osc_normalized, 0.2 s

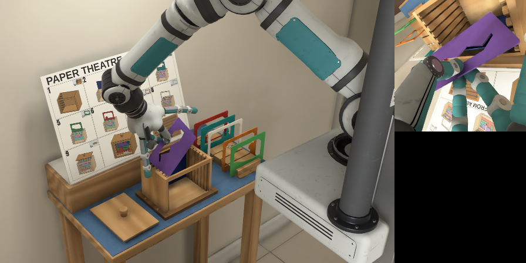R 555 179 993, 5 -56 -83, 99 15 -4, 1, tips 0 -7 146, 108 -35 134, 6 7 148, -6 7 148, -108 -35 133. Base. Camera -448 849 1757, 67 -53 -52, -61 -79 1

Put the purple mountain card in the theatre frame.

[0.005, -0.010, 0.088, 0.082, 0.000, -0.011, 1.00, 0.000, 0.000, 0.000, -0.017, 0.009, 0.014, 0.000, 0.000, 0.000, 0.000, 0.000, 0.000, 0.026, 0.008, 0.021, 0.000, 0.000, 0.000]
